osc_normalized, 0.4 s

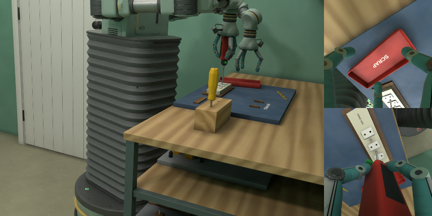R 402 197 975, -4 2 -100, -81 59 5, 37, tips 0 -23 144, 24 13 146, -27 11 146. L 393 407 902, 0 0 -100, 95 33 0, 93, tips 0 55 147, 47 -27 147, -47 -27 147. Base. Camera 1322 -1196 1180, -65 71 -27, 72 69 6

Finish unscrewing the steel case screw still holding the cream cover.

[-0.003, -0.008, 0.000, -0.004, -0.002, -0.826, 0.69, 0.000, 0.000, 0.000, 0.000, 0.000, 0.000, 0.000, 0.000, 0.000, 0.000, 0.000, 0.000, 0.000, 0.000, 0.000, -0.32, 0.000, 0.000, 0.000, 0.000, 0.000, 0.000, 0.000, 0.000, 0.000, 0.000, 0.000, 0.000]
